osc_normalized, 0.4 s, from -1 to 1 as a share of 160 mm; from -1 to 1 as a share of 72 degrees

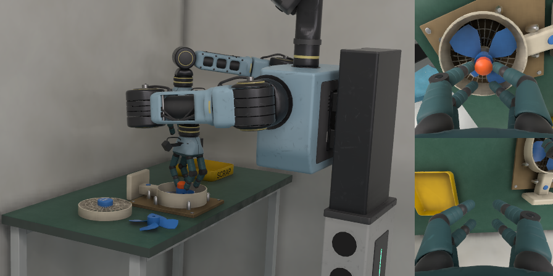R 539 -230 176, 0 0 -100, 0 100 0, 26, tips 19 -21 131, 19 21 131, -19 21 131, -19 -21 131. L 411 -64 63, 0 0 -100, 96 -29 0, 22, tips 18 19 131, 19 -20 132, -19 -17 131, -19 17 131. Base. Camera -572 1534 532, 49 -85 -18, -86 -51 4

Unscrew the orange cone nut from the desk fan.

[0.000, 0.000, 0.000, 0.000, 0.000, 0.000, 0.53, 0.000, 0.000, 0.000, 0.000, 0.000, 0.000, 0.000, 0.000, 0.000, 0.000, 0.000, 0.000, 0.012, -0.005, 0.006, 0.001, 0.001, 0.070, 0.95, 0.006, -0.184, -0.099, 0.000, 0.261, -0.177, 0.000, 0.243, -0.150, 0.000, -0.244, -0.150, 0.000, 0.000, 0.000]
